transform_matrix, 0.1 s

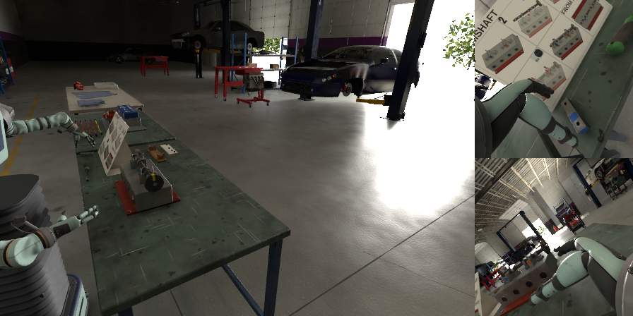R 402 -275 149, 21 98 -5, 98 -20 9, 81, tips 13 -10 103, 18 89 104, 3 90 105. L 265 663 68, 0 0 -100, -99 12 0, 81, tips 13 10 103, 18 -89 104, 3 -89 105. Base. Camera 639 -1155 666, 32 86 -38, 94 -34 2
right matrix: -0.080 0.975 0.206 0.402 0.073 -0.200 0.977 -0.275 0.994 0.093 -0.055 0.149; gripper: 0.081; thumb: 0.013 -0.010 0.103; index: 0.018 0.089 0.104; middle: 0.003 0.090 0.105
left matrix: -0.125 -0.992 0.000 0.265 -0.992 0.125 -0.001 0.663 0.001 0.000 -1.000 0.068; gripper: 0.081; thumb: 0.013 0.010 0.103; index: 0.018 -0.089 0.104; middle: 0.003 -0.089 0.105
base: 0.000 0.000 0.000

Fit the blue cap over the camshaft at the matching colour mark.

right matrix: -0.080 0.975 0.206 0.402 0.071 -0.200 0.977 -0.275 0.994 0.093 -0.054 0.149
left matrix: -0.125 -0.992 0.000 0.265 -0.992 0.125 0.000 0.662 0.000 0.000 -1.000 0.064; thumb: 0.013 0.009 0.104; index: 0.018 -0.088 0.105
